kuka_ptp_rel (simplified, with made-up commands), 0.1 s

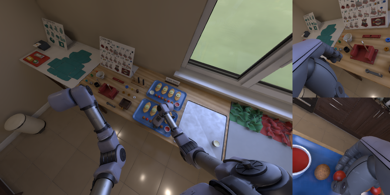R joints 7 3 79 38 -101 -110, 364 -210 24, 0 0 -100, -38 93 0, 21, tips 16 27 124, 22 62 125, 5 64 125, -12 41 61, -27 39 55. L joints 37 -18 97 -18 -96 -2, 608 166 390, 0 0 -100, -100 0 0, 96, tips 15 12 123, 26 -105 124, 5 -106 125, -16 -106 122, -40 -102 103. Torso joints 758. Base. Camera 219 -28 913, 44 -20 -88, -42 -91 0

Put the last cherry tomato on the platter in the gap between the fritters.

R: PTP_REL {A1 -0.03, A2 -0.04, A3 -0.07, A4 -0.05, A5 0.08, A6 -0.05}
R: GRIP(6.0)
R: SET_thumb({thumb_x -0.2, thumb_y -1.4, thumb_z 0.4})
R: SET_index({index_x -0.1, index_y 1.0, index_z 0.5})
